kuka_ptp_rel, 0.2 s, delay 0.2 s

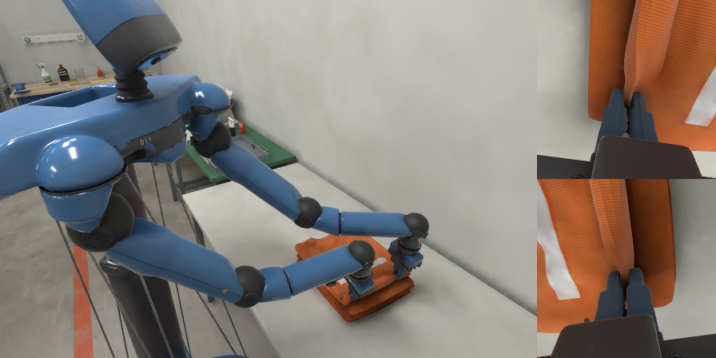R joints -38 39 58 15 -87 -7, 525 204 89, -4 29 -96, 71 -67 -23, 7. L joints 8 44 49 -9 -96 -143, 654 335 89, -8 14 -99, -72 68 15, 7. Torso joints 700. Base. Camera 561 -582 902, -32 83 -46, 94 34 -5

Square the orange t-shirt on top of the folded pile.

R: PTP_REL {A1 0.32, A2 0.16, A3 -0.37, A4 0.54, A5 0.09, A6 0.16}
R: GRIP(5.0)
L: PTP_REL {A1 -0.26, A2 0.89, A3 -1.79, A4 -0.30, A5 0.31, A6 0.38}
L: GRIP(5.3)
